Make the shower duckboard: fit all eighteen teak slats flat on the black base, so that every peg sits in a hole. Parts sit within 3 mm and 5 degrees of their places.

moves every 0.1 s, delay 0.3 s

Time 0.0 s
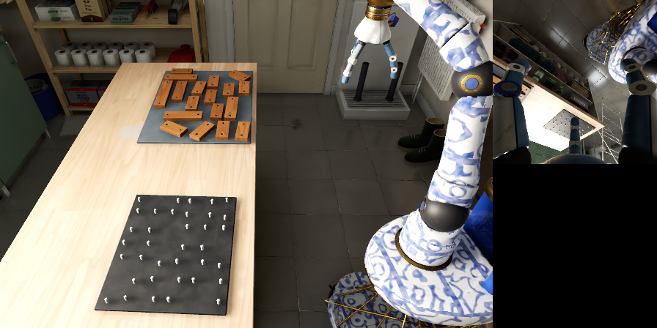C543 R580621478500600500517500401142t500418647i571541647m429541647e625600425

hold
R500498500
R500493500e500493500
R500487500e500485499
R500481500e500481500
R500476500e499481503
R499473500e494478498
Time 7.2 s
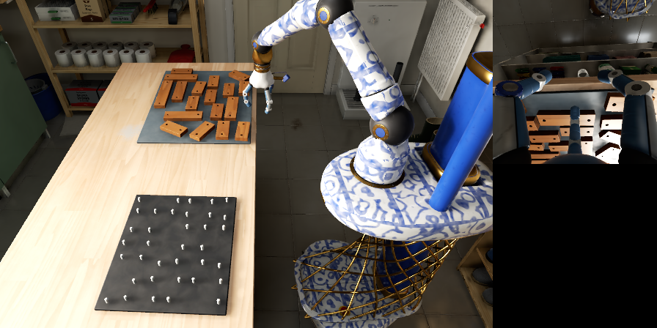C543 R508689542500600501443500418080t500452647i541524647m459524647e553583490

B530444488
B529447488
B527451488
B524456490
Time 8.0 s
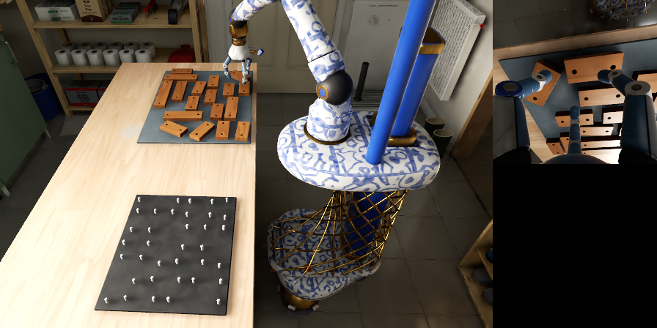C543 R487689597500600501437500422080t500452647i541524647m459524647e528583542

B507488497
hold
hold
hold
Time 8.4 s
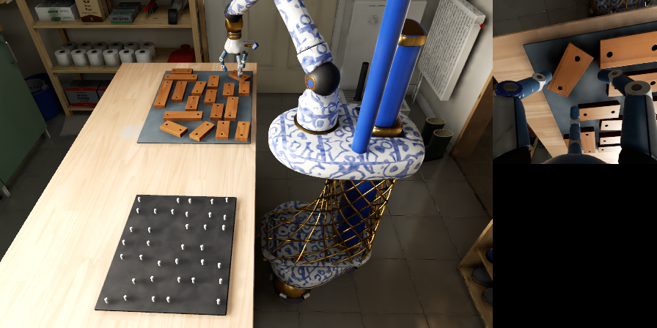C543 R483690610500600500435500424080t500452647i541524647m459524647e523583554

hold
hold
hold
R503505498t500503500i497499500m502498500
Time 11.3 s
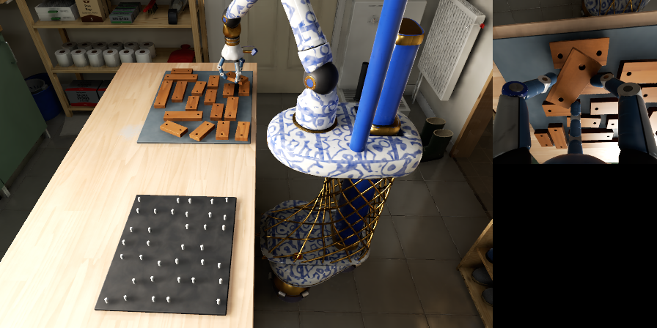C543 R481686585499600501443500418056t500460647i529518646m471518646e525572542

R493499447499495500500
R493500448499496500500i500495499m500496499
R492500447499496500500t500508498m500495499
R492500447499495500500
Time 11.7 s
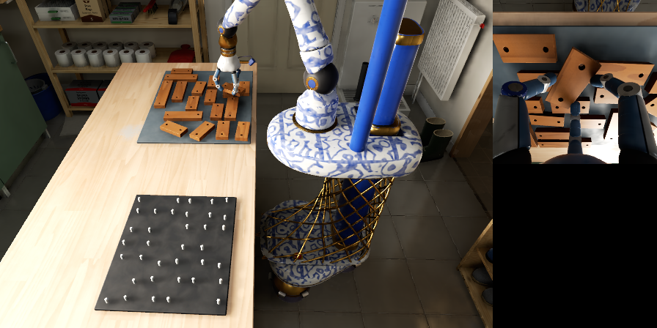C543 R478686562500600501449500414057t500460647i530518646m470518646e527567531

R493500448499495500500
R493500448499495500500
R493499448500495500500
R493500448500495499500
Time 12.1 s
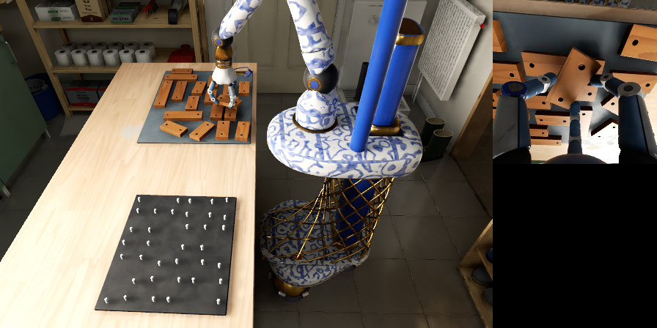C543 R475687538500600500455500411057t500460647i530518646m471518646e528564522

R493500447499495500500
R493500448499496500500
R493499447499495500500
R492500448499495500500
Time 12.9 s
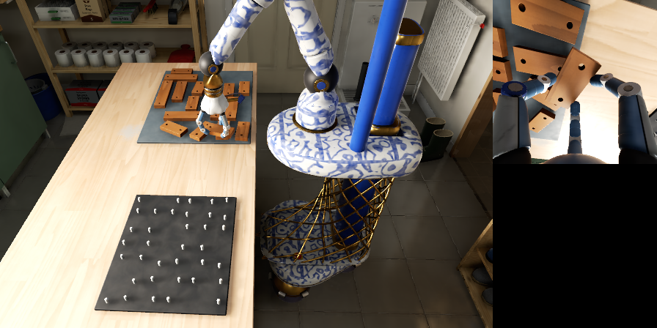C543 R469687492500600501469501405057t500460647i530518646m471518646e524564507

R493500448499496501500
R493500448499496501500
R493500448499495500500
R493500448499495500500
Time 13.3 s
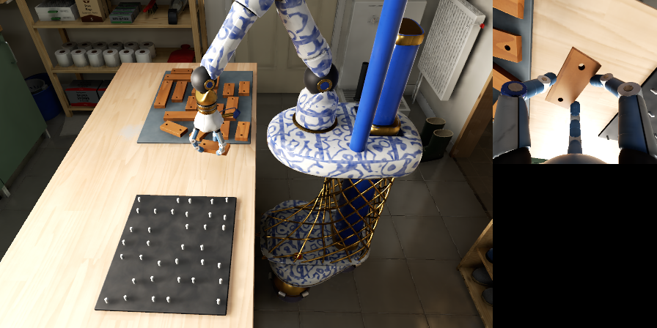C543 R467686468500600501476501403057t500460647i530518646m471518646e518567500

R493499448499495501500
R493499448499495501500
R493500448500495500500
R493500448500495500500
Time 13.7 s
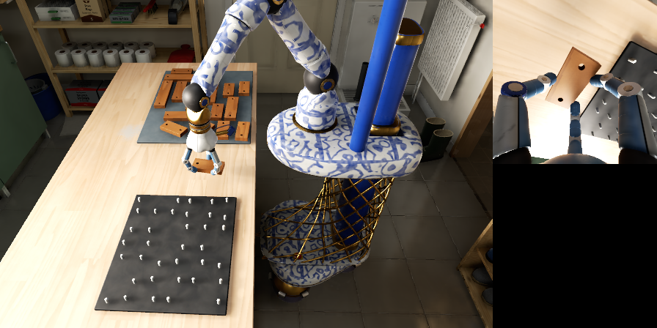C543 R464687448501600500482501402057t500460647i530518646m471518646e511573490

R494500449499496501500
R495503456499496501500
R495506464499496501500
R496507475499497501500
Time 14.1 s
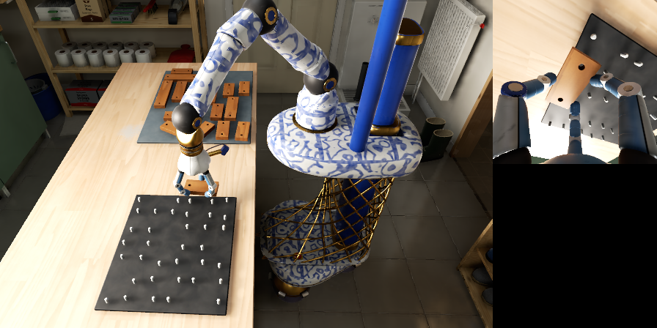C543 R461686421501600501490501400057t500460647i530518646m471518646e505582478

R498506485
R499503494499499500500
hold
hold
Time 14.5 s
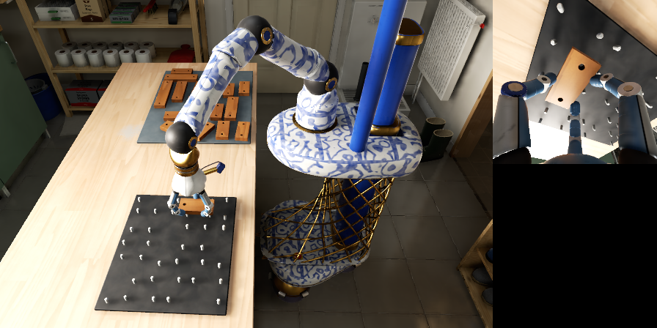C543 R459689408500600501495501400057t500460647i530518646m471518646e502591468

hold
hold
hold
hold
R499499501
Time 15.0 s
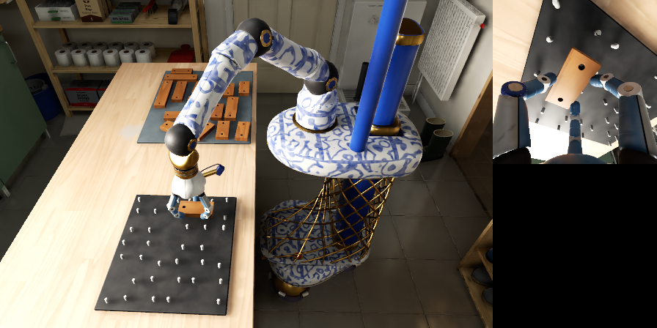C543 R459690406500600500496500400057t500460647i530518646m471518646e501592467

hold
R500499500
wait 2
R502503503
R504507504500499499500
R503507503
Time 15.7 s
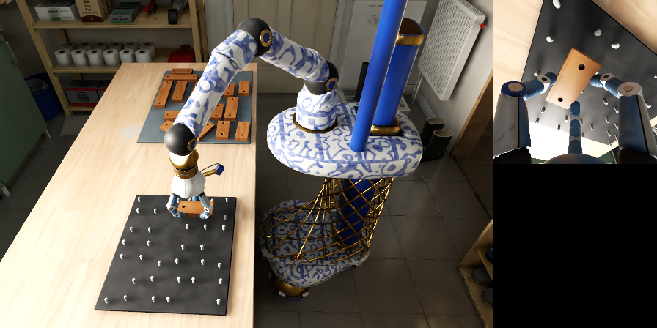C543 R459689406500600500496500400057t500460647i530518646m471518646e501592467

R501506501500500500500
R500505501
R500506500
R500509500
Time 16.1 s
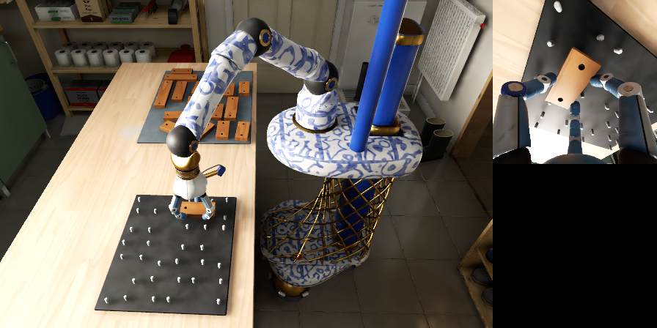C543 R460692408501600500496500400057t500460647i530518646m471518646e501592467

R500510500
R500507500
hold
hold
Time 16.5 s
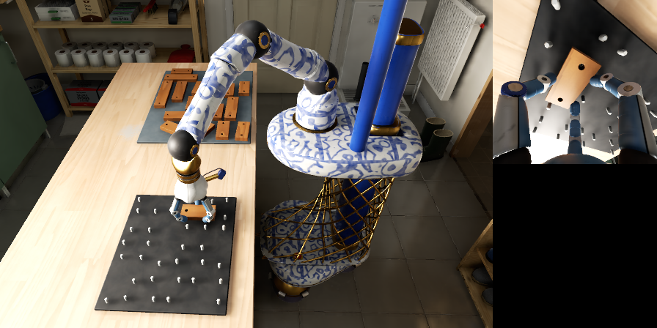C543 R460696408501600500496500400057t500460647i530518646m470517646e500593467

hold
Rt500504499i500498500m500498500
R500500500t500501500i499500500m501500500
Rt500499500i501500500m499500500
Rt500498500i502501500m498501500
Rt500498500i503501500m497501500
R500498501t500498500i503501500m497501500
R500488501t500492500i510505500m490505500
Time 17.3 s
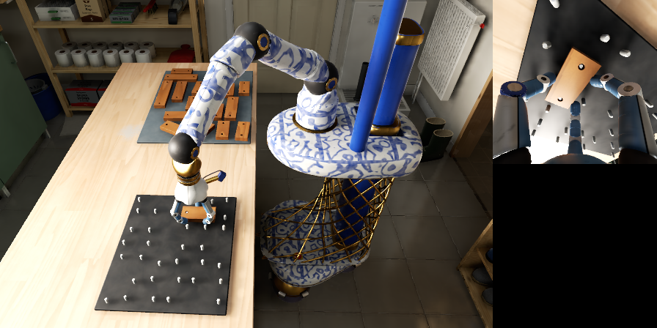C543 R460697408501600500496500400058t500458647i529518646m471518646e499594466

R501478502500501500500t500494500
R503478514500505500500t500497500
R505484529500509500500
R507491542500511500500
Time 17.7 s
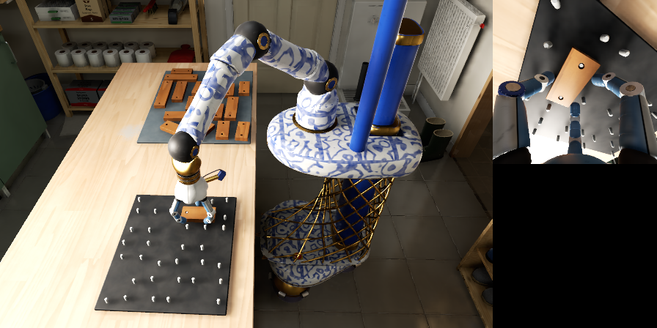C543 R460695408501600500496500400066t500455647i533520646m466520646e500593467

R509497552501513499500i501500501m499501501
R510499554501513499500
R509500555500513499500
R510500556500514499500
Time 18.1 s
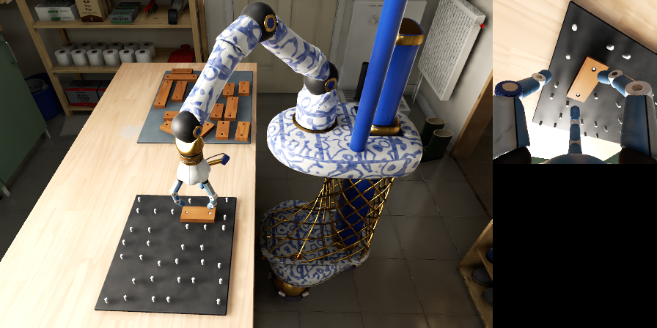C543 R462688419500600499484499401079t500452647i540524646m460524646e505583475

R510500556501514500500
R510499556501514500500
R509499556501513499500
R509500556501513499500
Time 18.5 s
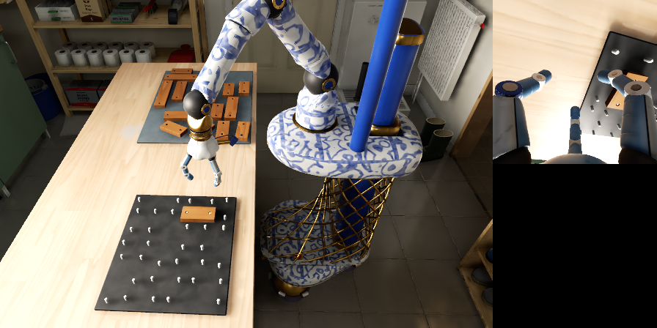C543 R466688443500600499465499406080t500452647i541524647m459524647e512573487

R509500555501513499500
R510500555501514499500
R510500555501514500500
R509500555501513500500
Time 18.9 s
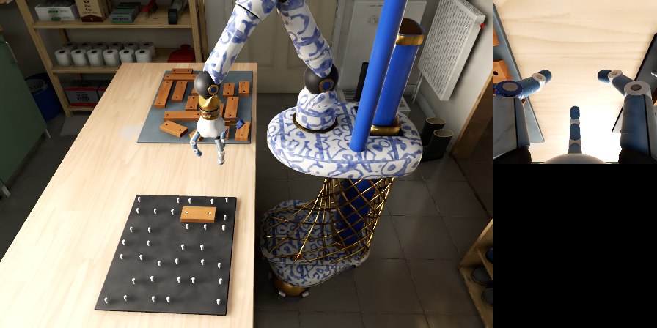C543 R470688468500600499446499416080t500452647i541524647m459524647e519567497

R509499555500513499500
R509500556500513499500
R510500555501513500500
R510500555501514500500
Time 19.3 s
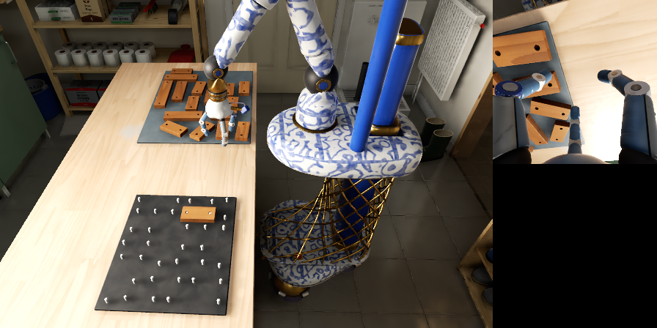C543 R473688489500600499432499427080t500452647i541524647m459524647e526563505

R510499555501514500500
R509499555501513499500
R509500555501513499500
R509500556501513500500
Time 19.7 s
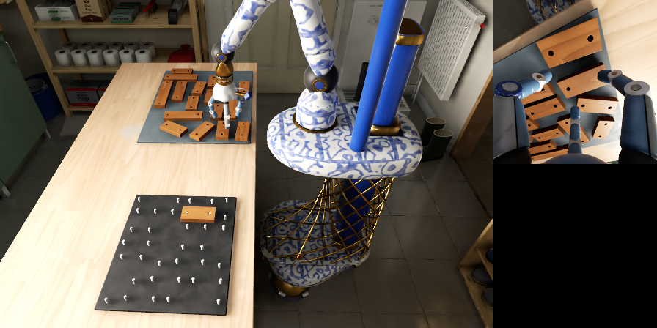C543 R477688514500600499418499443080t500452647i541524647m459524647e530562512

R509500555502513500500
R510500556502514500500
R510500555501513500500
R509500555501513500500
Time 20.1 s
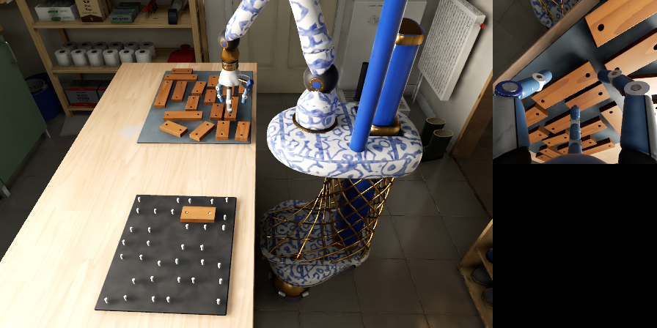C543 R481688538500600499408500461080t500452647i541524647m459524647e530563519

R508500553501513500500
R508503548501513500500
R507506539501512500500
R504507526501508500500
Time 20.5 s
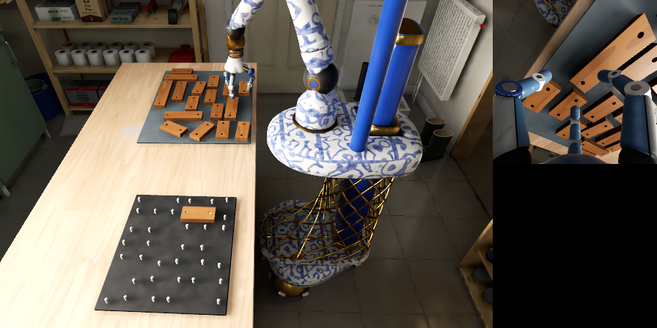C543 R486688566500600499401500483080t500452647i541524647m459524647e527566528

R503506516501504500500
R501503507501502500500
R500501502
hold
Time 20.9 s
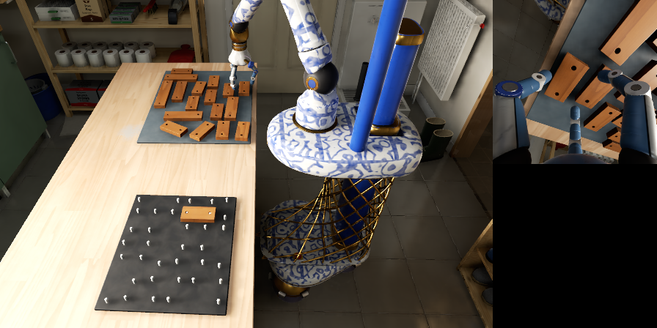C543 R489690583500600499400500500080t500452647i541524647m459524647e524571537

hold
R501505501t500506500i495497500m505497500
R502510503500501500500t500511500i490495500m510494500
R502514502t500503499i496498499m504497499
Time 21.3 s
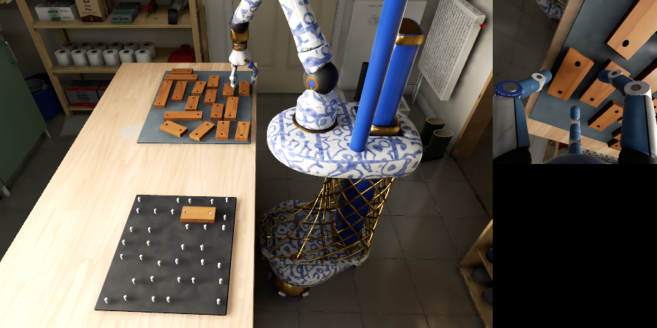C543 R489691585500600500400500501080t500452647i541524647m459524647e523571538

R501515500t500506499i492495498m508495498
R500509500t500504500i497498500m503498500
Rt500503500i497498500m503498500
Rt500506499i494496499m505496499
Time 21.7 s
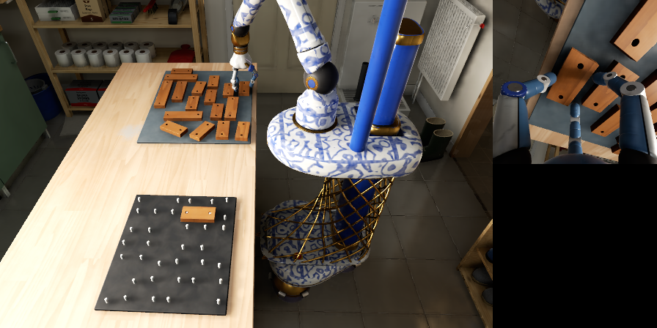C543 R490696586500600500400500502065t500459646i535520647m465520647e522573540

hold
Rt500507498i494495498m506495498
R500498500t500507499m504495499
R500488500i498495499
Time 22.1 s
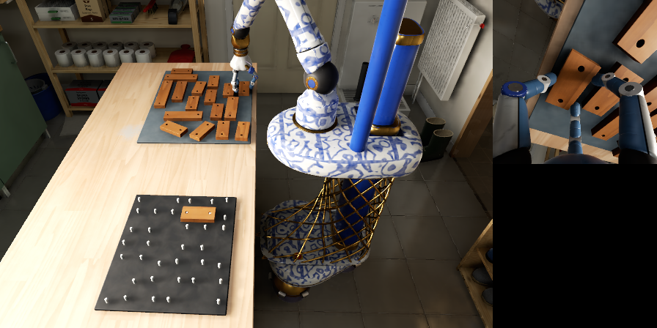C543 R490697586500600500400500502059t500460647i531519646m469519646e521574541

R500477497
R498477486
R496484472
R494491459m501495499
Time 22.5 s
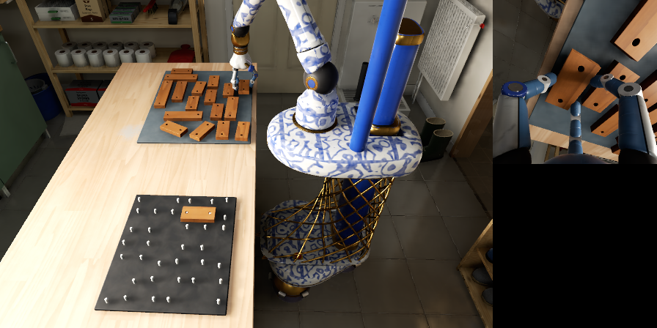C543 R490695586500600500400500502056t500460647i529518646m471518646e522573540

R493497451
R492500447
R492500447
R493500447499501500500i496497499m504497499
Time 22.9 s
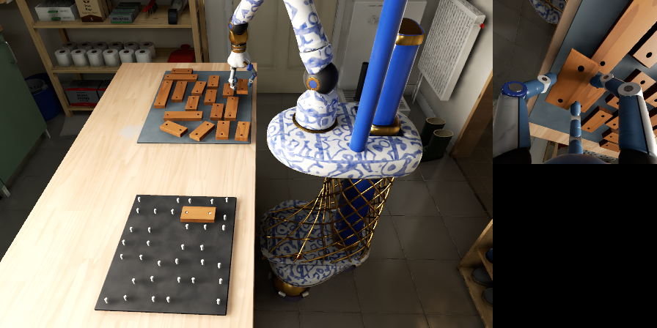C543 R488688575500600501400500502056t500460647i529518646m471518646e526567531

R492500446
R491500447
R490499447
R488499447i498495499m501496499
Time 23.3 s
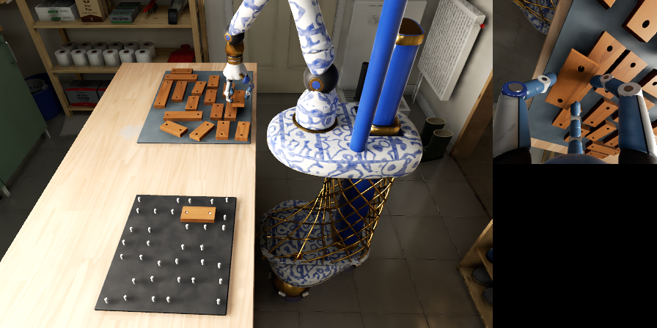C543 R485688548500600501400500503056t500460647i528518646m471518646e529564520

R487500447
R489500447
R492500446
R496500445
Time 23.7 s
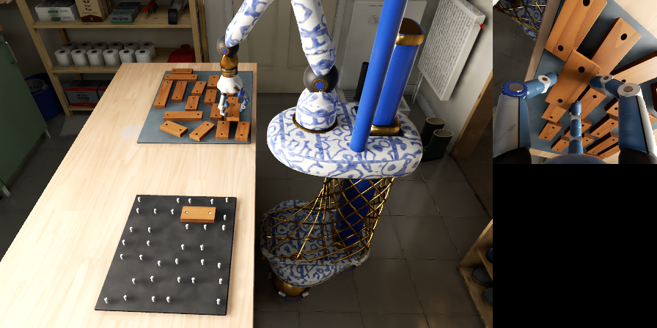C543 R481687528500600501400500503055t500460647i528519646m473518645e531562512

R497499446i498494499m501496500
R496499447
R493500446
R492500446
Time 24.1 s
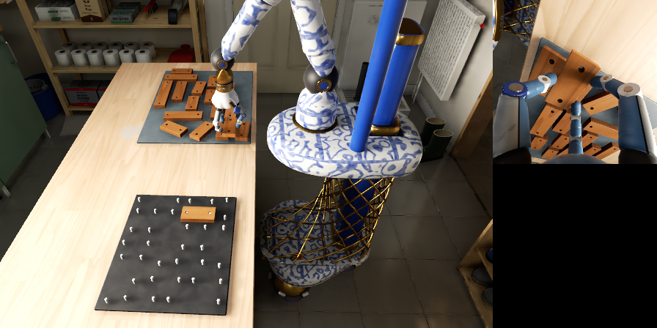C543 R478688501500600501400500503055t500460647i528519646m473518645e530562505

R492500446
R492500447i499495500m500496500
R491500446t500506499m499496500
R492499446i500495500
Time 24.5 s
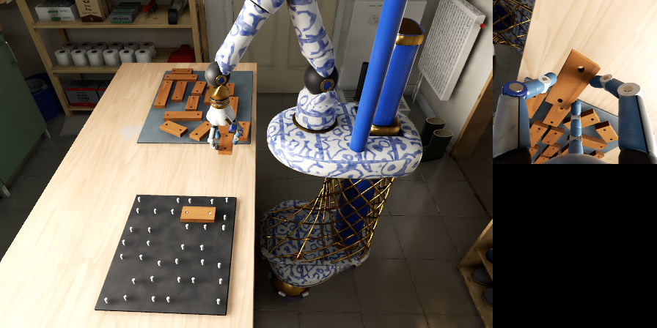C543 R475688477500600501400500503055t500460647i528518646m473518646e527564498

R492499447m498497500
R492500447t500505499i501496499m498498500
R492500448m497498500
R493500447i502497500
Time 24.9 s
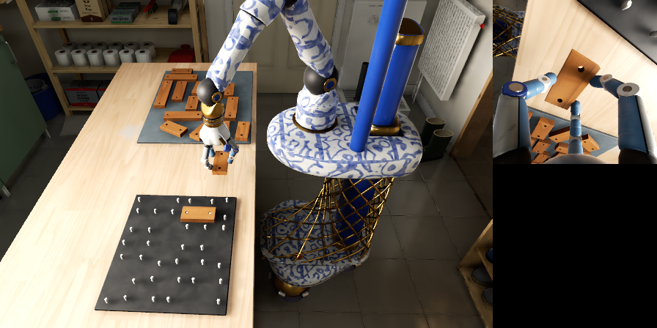C543 R472687453500600501400500503055t500460647i528518646m472518646e521568488

R493500448t500507498i499496499m500496499
R492499448t500508498i498495499m502495499
R492499446499501501500i497495499
R492500447t500507499m502495499
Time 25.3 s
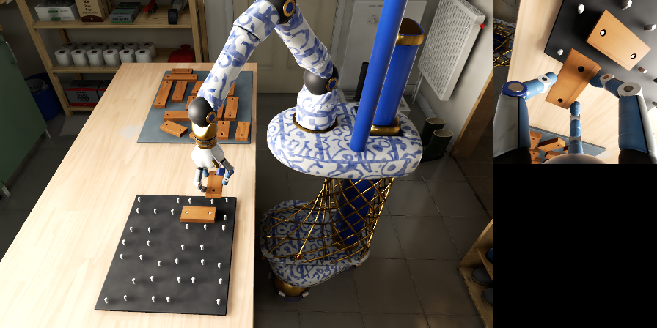C543 R469688430501600501400501503057t500460647i529518646m471518646e516575476

R493501449
R493504454
R494507463
R496507475
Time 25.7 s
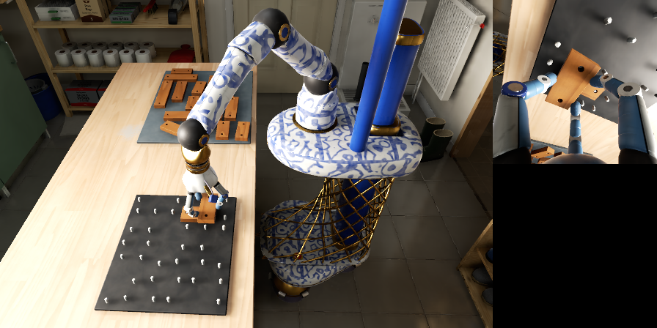C543 R466687409500600501400500504056t500460647i528518646m471518646e511585463

R497506486
R499504494
hold
hold
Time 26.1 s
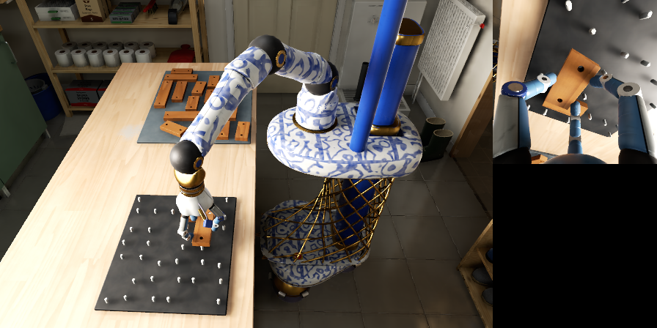C543 R464690391500600501400500504056t500460647i528518646m471518646e509597453

hold
R499502502
R499504503500499499500
R500505502
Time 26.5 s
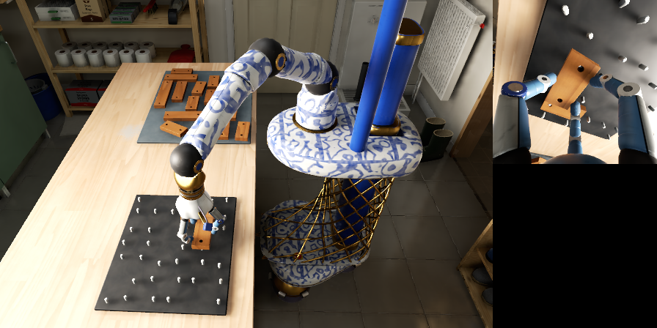C543 R464691391500600500400500504056t500460647i528518646m471518646e508598452

R500507500
R500510500501500500500
R500511500
R500507500
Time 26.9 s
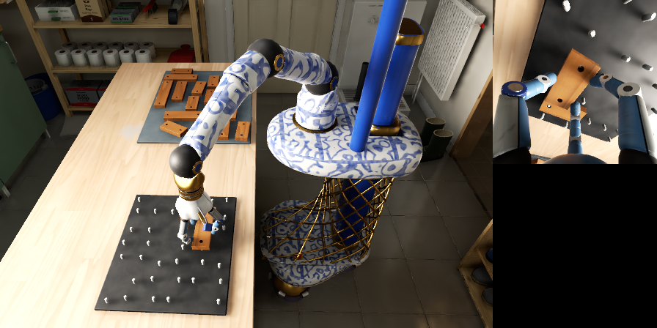C543 R464693391501600500400501503056t500460647i528518646m471518646e508599452

hold
hold
R500500500t500506499i499496500m501497500
R500501500t500502500i500499500m500499500
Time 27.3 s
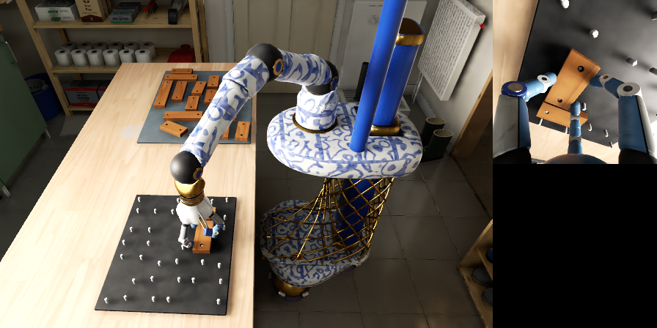C543 R464697391501600501400501503056t500460647i528518646m471517646e507601451

Rt500499500i501500500m499500500
Rt500499500i501501500m499501500
Rt500498500i502501500m498501500
R500497501t500498500i503501500m497501500
R500487501t500495500i507503500m493503500
